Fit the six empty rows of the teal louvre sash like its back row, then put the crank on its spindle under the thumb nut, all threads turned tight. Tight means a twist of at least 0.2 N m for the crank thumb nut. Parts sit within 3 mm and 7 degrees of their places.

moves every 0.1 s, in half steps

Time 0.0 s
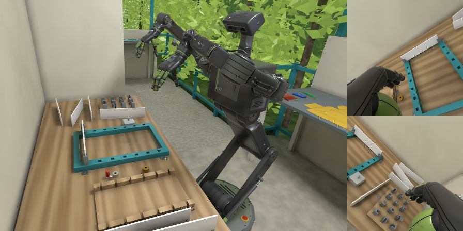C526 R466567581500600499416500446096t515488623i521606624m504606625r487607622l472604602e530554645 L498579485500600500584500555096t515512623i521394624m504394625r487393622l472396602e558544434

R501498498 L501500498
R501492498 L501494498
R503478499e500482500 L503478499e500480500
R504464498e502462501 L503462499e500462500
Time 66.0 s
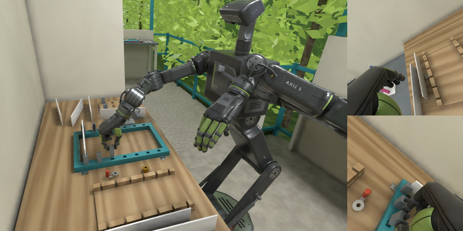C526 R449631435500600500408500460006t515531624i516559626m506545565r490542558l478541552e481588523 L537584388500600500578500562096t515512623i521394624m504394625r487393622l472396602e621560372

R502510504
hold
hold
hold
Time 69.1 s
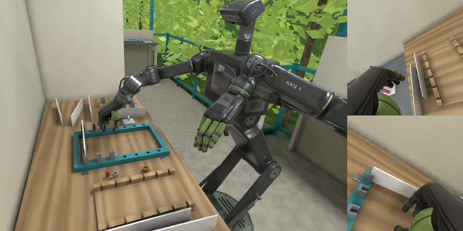C526 R441622458499600498401499485015t515525625i515568625m507544574r490540566l479539560e476585538 L537584388500600500578500562096t515512623i521394624m504394625r487393622l472396602e621560372

R465500606501534498500e496502567
R465500606500534500500e499500567
R465498606502534501500
R465498606503532499500
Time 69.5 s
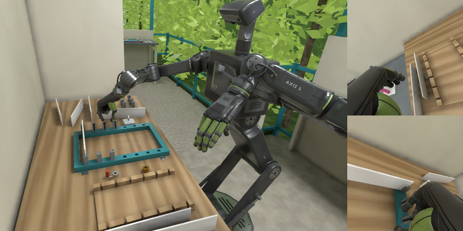C526 R432622481499600499401499511015t515525625i515568625m507544574r490540566l479539560e476585553 L536584388500600500578500562096t515512623i521394624m504394625r487393622l472396602e621560372

R466498605501532498500
R465498606500534500500
R465498606500534500500e509494554
R466498605503532499500e509488552
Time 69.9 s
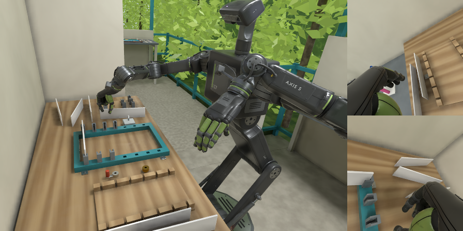C526 R424622504499600499407500536015t515525625i515568625m507544574r490540566l479539560e478585566 L537584388500600500578500562096t515512623i521394624m504394625r487393622l472396602e621560372

R464498604503532499500e511488548
R463498605500534500500e511490544
R465498606500534500500
R465498606500532500500
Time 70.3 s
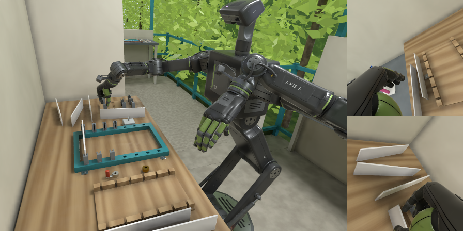C526 R415622527500600500419500558015t515525625i515568625m507544574r490540566l479539560e480583576 L537584388500600500578500562096t515512623i521394624m504394625r487393622l472396602e621560372

R464498604500532500500
R464498604500534500500
R466498605500534500500
R465498606502532501500e503482517
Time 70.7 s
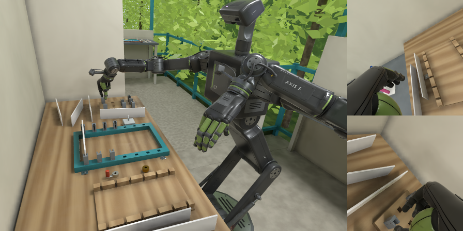C526 R407622550500600499436501577015t515525625i515568625m507544574r490540566l479539560e482581581 L536584388500600500578500562096t515512623i521394624m504394625r487393622l472396602e621560372

R465500606502532501500
R466502600500532500500
R470512588500528500500
R476520571502522501500
